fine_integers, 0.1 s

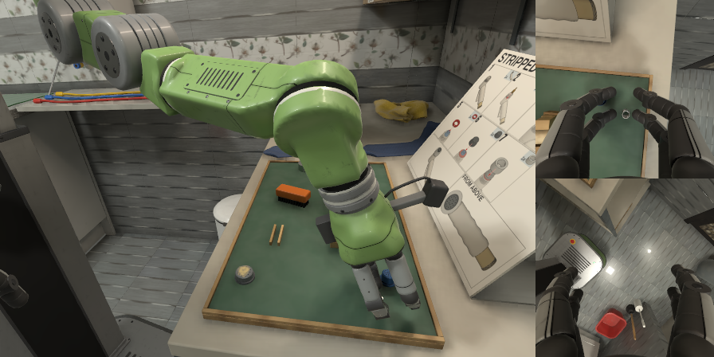R 404 -213 137, 11 6 -99, 76 -65 5, 126, tips 18 -74 147, 18 74 147, -18 74 147, -18 -74 147. L 703 66 43, 37 11 -92, 28 -96 0, 23, tips 18 19 147, 18 -20 147, -18 -19 146, -18 19 146. Base. Camera 686 -239 360, -38 80 -47, 92 39 -7
40408,-21295,13703,-28350,-13178,-1987,12610,1842,-7384,14667,1842,7365,14673,-1842,7365,14673,-1842,-7365,14673,70268,6618,4263,-29948,-4213,-5957,2287,1842,1905,14661,1842,-1983,14676,-1842,-1946,14631,-1842,1941,14646,0,0,0

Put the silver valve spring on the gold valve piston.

40429,-21310,13688,-28346,-13175,-1982,12610,1842,-7381,14668,1842,7362,14674,-1842,7362,14674,-1842,-7362,14674,70284,6621,3797,-29953,-4223,-5967,2298,1842,1922,14586,1842,-1996,14601,-1842,-1957,14626,-1842,1950,14641,18,-3,0
